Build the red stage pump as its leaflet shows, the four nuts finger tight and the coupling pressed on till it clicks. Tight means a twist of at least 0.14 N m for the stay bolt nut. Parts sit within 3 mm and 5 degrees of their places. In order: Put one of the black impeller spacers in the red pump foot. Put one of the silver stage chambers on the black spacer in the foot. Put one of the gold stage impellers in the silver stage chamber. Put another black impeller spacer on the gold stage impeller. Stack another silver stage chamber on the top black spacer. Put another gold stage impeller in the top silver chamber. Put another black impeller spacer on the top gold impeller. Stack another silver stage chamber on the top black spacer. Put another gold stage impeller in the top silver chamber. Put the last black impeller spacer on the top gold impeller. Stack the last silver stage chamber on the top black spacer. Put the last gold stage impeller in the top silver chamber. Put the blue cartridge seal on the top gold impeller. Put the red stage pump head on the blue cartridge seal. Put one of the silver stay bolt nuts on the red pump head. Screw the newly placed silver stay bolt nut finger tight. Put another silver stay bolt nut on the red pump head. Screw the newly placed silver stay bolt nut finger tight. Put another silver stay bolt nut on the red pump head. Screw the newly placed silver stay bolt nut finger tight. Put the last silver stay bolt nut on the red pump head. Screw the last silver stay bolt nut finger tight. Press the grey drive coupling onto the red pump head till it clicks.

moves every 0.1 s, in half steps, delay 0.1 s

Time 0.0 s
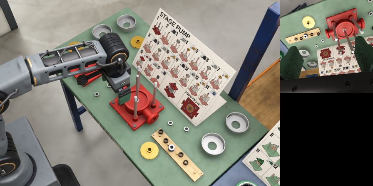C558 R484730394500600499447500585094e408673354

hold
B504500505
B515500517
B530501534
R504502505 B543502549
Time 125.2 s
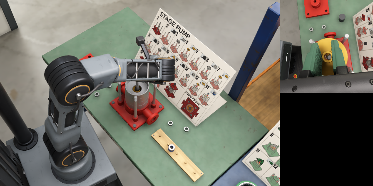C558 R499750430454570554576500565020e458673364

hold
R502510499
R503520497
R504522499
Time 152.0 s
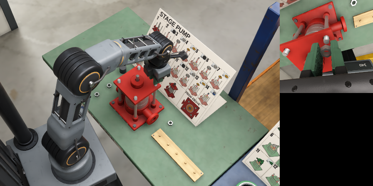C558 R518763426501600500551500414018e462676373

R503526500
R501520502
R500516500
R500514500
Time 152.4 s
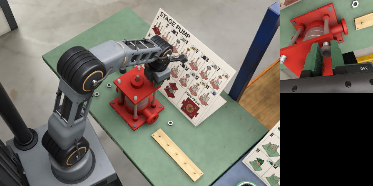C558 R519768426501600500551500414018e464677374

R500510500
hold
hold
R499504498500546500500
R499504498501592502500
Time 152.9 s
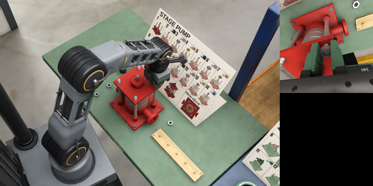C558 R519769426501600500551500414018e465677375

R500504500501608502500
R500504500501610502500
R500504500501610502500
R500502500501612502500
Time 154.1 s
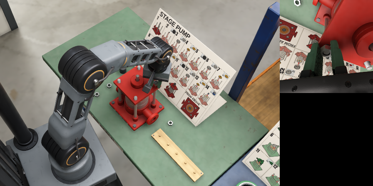C558 R518770426500600499405500531018e465677375

R503502503501612502500
R504502502501612502500
R503502500501610502500
R503502500503612500500
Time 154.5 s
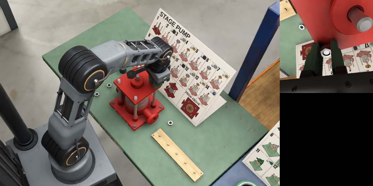C558 R518770426499600499458500591018e465677375

R503502500502612499500
R503502500500612500500
R503502500501610502500
R504502499500610500500
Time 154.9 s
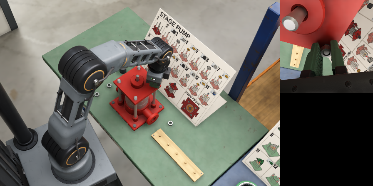C558 R518770426499600500540500592018e465677375

R504502499500612500500
R503502497500612500500
R502502499500610500500
R502502499500612500500
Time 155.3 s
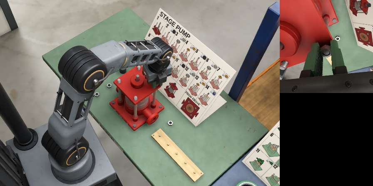C558 R518770426500600501595500533018e465677375

R502502499501610502500
R502502499501602502510
R502502499500564500500
R500502497500524500500
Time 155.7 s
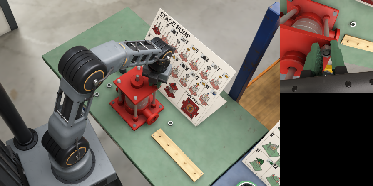C558 R519770426500600501589500454018e465677375

hold
hold
hold
R501498502500492500500
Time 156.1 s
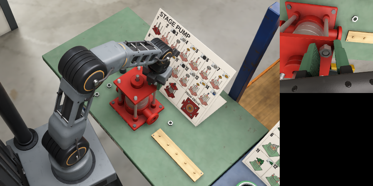C558 R519770426500600501584500445028e465677375

R501498502500452500500
R500498500500408500500
R500498500499390498500
R500498500499386498500
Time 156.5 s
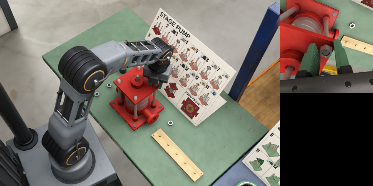C558 R519770426500600501598500478028e465677375

R500500500500384500500
R500500500500384500500
R500500500500386500500
R500500500500386500500
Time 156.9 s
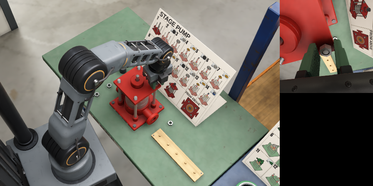C558 R519770426500600501580500561028e465677375

R500500500500384500500
R500500500499384498500
R500500500500386497500
R500500500500386500500
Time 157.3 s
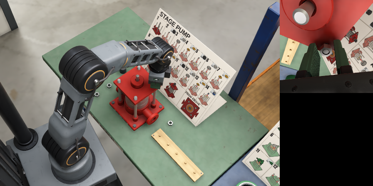C558 R519770426499600500505500600028e465677375

R500500497500384500500
R502500499500384500500
R500500500499386498500
R500500500499386498500
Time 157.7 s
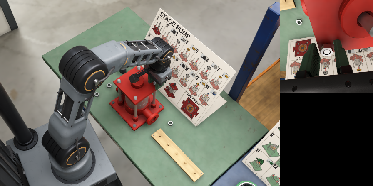C558 R519770426499600500427500568028e465677375

R500500500500384500500
R500500500500386500500
R500500500499386498500
R500500500499384498500
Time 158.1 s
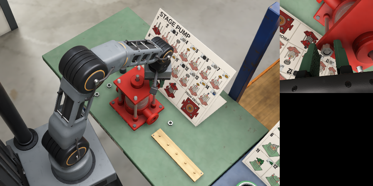C558 R519770426500600499401500488028e465677375

R500500500500384500500
R500500500500386500500
R500500500500386500500
R500500500500394500472
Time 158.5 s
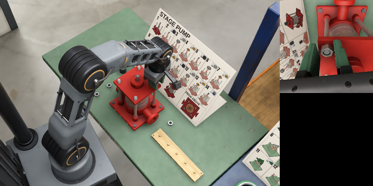C558 R519770426500600499446500416028e465677375

R500500500502434499500
R500500500502476499500
hold
hold
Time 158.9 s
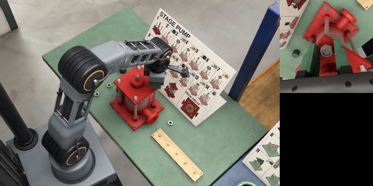C558 R519770426501600500494500400028e465677375

hold
hold
hold
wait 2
R500500500500548500500
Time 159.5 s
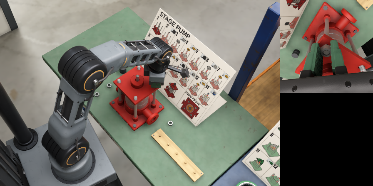C558 R519770426501600500494500400018e465677375

R500500500500598500500
R500500500501614502500
R500500500501614502500
R500500500501614502500
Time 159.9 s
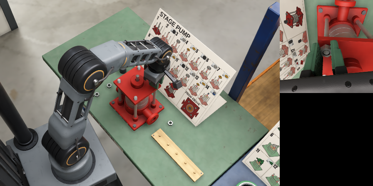C558 R519770426501600500432500426018e465677375

R501500502501616502500
R501500502501616502500
R501500502501614502500
R501500502501616502500
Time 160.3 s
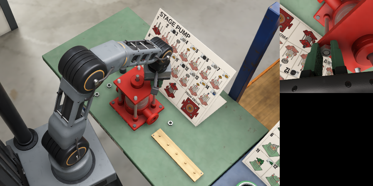C558 R518770426500600499400500504018e465677375

R501500502501616502500
R501500502501614502500
R501500502501614502500
R503500500501614502500
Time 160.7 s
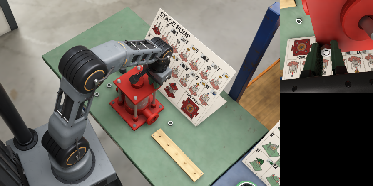C558 R518770426500600499439501579018e465677375

R503500500503616500500
R503500500503616500500
R503500500501614502500
R503500500500614500500
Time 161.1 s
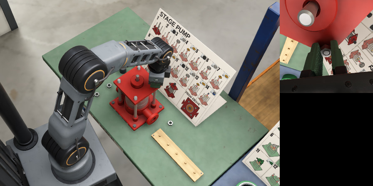C558 R518770426499600500521500598018e465677375

R503500500500616500500
R503500500502616499500
R503500500502616499500
R503500500500614500500
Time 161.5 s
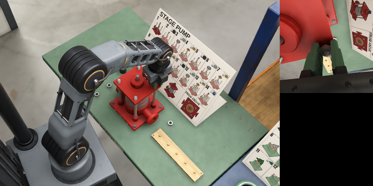C558 R518770426500600500589500546018e465677375

R502500499500614500500
R502500499501616502500
R502500499501608502510
R502500499500566500500
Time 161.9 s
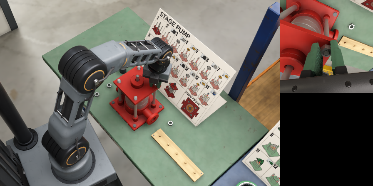C558 R519770426500600501593500462018e465677375

R502500499500524500500
hold
hold
hold
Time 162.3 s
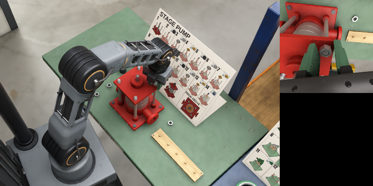C558 R519770426500600501583500445028e465677375

R500500500500492500500
R500500500500452500500
R500500500500408500500
R500500500499388498500
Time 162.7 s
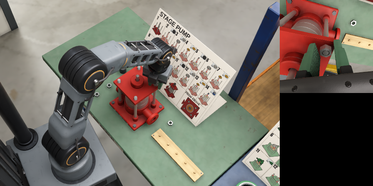C558 R519770426500600501594500467028e465677375

R500500500499384498500
R500500500500384500500
R500500500500386500500
R500500500500386500500
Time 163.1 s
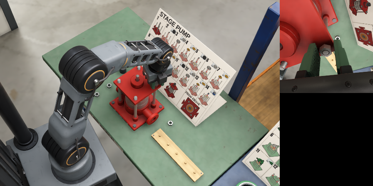C558 R519770426500600500586500551028e465677375

R500500500500384500500
R500500500500384500500
R499500498500384500500
R500500500499386498500
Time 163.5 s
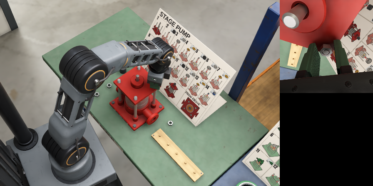C558 R519770426499600500516500599028e465677375

R500500500500384497500
R500500500500384500500
R500500500500386500500
R500500500500386500500
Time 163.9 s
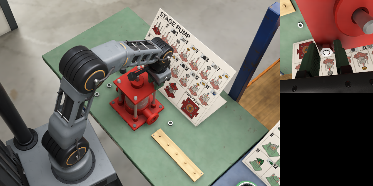C558 R519770426499600500434500575028e465677375

R500500500499386498500
R500500500499386498500
R500500500500384500500
R502500499500384500500
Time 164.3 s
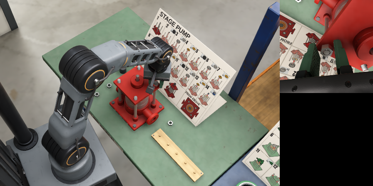C558 R519770426500600499400500499028e465677376

R502500499500386500500
R500500500499386498500
R500500500500384497500
R500498500500384500500
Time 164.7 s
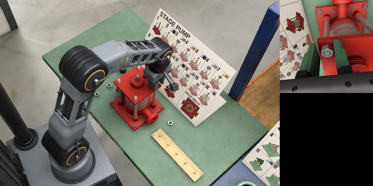C558 R519770426501600499437500423028e465677375

R500498500500394500472
R500500500500434500500
R500500500500476500500
R500500500
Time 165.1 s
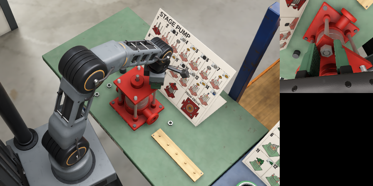C558 R519770426500600500494500400028e465677375

hold
hold
R500500500
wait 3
R500500500500548500500
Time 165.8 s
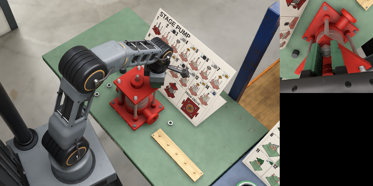C558 R519770426500600500494500400018e465677375

R500500500500598500500
R500500500500614500500
R500500500500614500500
R500500500501614502500
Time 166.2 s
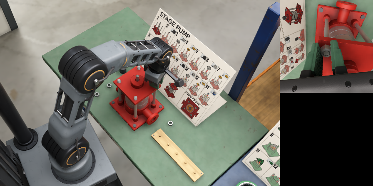C558 R519770426501600499441500420018e465677375

R501500502501616502500
R501500502501616502500
R501500502500614500500
R501500502501614502500
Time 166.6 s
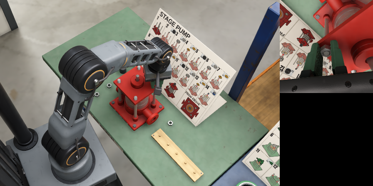C558 R518770426500600499400500494018e465677375

R501500502501616502500
R501500502500616500500
R501500502500616500500
R504500502501614502500
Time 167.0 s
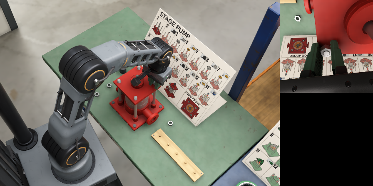C558 R518770426499600499431500572018e465677375

R503500500503614500500
R503500500502616499500
R503500500500616500500
R503500500501614502500
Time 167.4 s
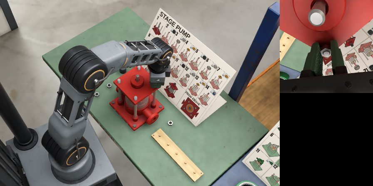C558 R518770426499600500511500599018e465677375

R503500500500616500500
R503500500500616500500
R503500500500614500500
R502500499500616500500
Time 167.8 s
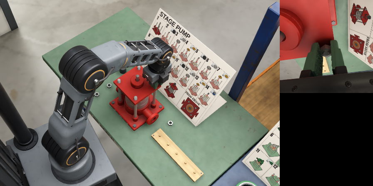C558 R518770427499600500583500556018e465677375

R502500499500616500500
R502500499500614500500
R502500499500606500510
R502500499500566500500
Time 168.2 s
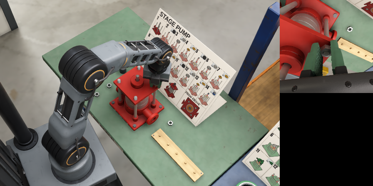C558 R519770427500600500596500472018e465677375

R502500499500524500500
hold
hold
hold
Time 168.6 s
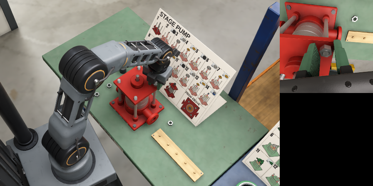C558 R519770426500600500583500445028e465677375

R500500500500492500500
R500500500502452499500
R500500500500408500500
R500500500500388500500
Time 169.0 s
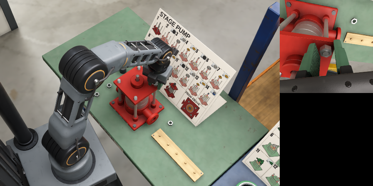C558 R519770426501600501591500459028e465677375

R500500500500386500500
R499500498500386500500
R500500500500384500500
R500500500499384498500
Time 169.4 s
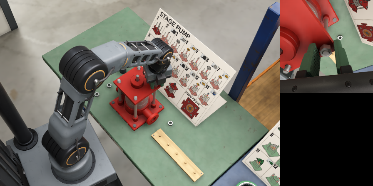C558 R519770426500600501591500542028e465677375

R500500500499386498500
R500500500500386500500
R500500500500386500500
R500500500500384500500
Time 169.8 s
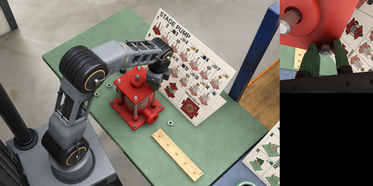C558 R519770426499600500527500596028e466677375

R500500500500384500500
R502500499500386500500
R502500499499386498500
R500500500499386498500
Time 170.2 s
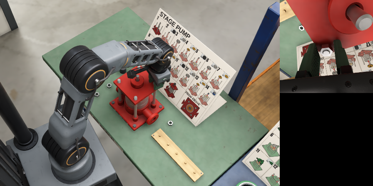C558 R519770426499600500443500582028e466677376

R498500501500384500500
R500500500500384500500
R500498500500386500500
R500498500500386500500
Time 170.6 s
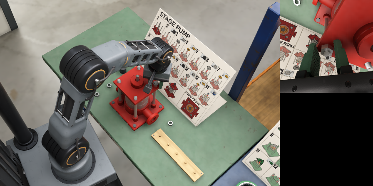C558 R519770426500600499400500509028e466677376

R500500500502384499500
R502500499500384497500
R499500498499386498500
R500500500500386500500
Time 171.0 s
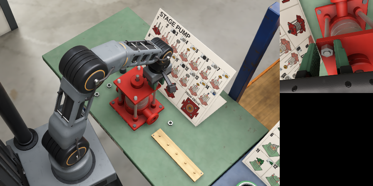C558 R519770426501600500429500430028e465677375

R500500500500392500472
R500500500500434500500
R500500500500478500500
hold
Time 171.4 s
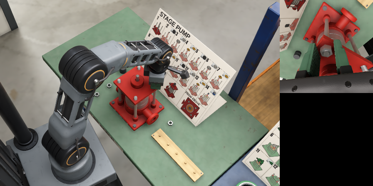C558 R519770426500600500493500400028e465677375

hold
hold
hold
hold
R500500500500548500500
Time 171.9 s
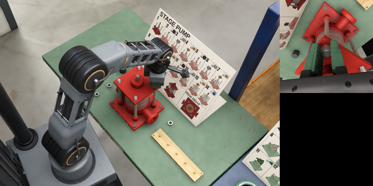C558 R519770426500600500494500400018e465677375

R500500500500596500500
R500500500500612500500
R500500500500614500500
R500500500500616500500
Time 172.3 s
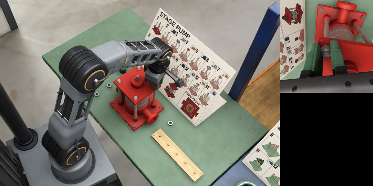C558 R519770426501600499441500419018e465677375

R501500502501616502500
R501500502501614502500
R501500502500614500500
R501500502500616500500
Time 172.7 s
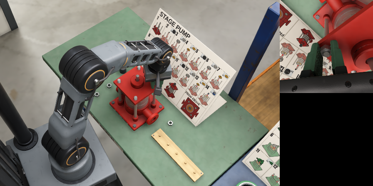C558 R518770426500600499400500493018e465677376

R501500502501616502500
R501500502501616502500
R501500502501616502500
R504500502503614500500
